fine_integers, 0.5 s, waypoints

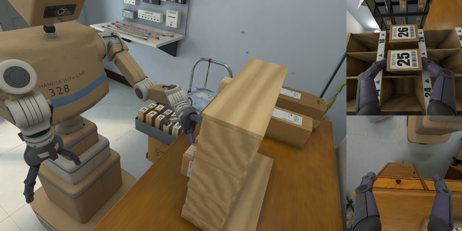R 349 -281 406, 0 0 -100, 0 100 0, 126, tips 0 -74 146, 0 74 147. L 675 -35 524, 71 -71 1, 1 -1 -100, 70, tips 0 44 146, 0 -43 147. Base. Camera 786 -456 915, -36 73 -58, 86 50 8
34889,-28066,40577,12,-31401,2,12610,0,-7442,14610,0,7367,14672,67519,-3453,52368,-7203,17494,-17679,7018,0,4358,14565,0,-4320,14665,0,0,0

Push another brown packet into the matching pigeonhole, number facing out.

34899,-27961,40595,2,-31397,11,12610,0,-7436,14613,0,7361,14675,64317,-3061,52075,-7355,17512,-17660,8011,0,4853,14571,0,-4820,14665,70,-6,-3
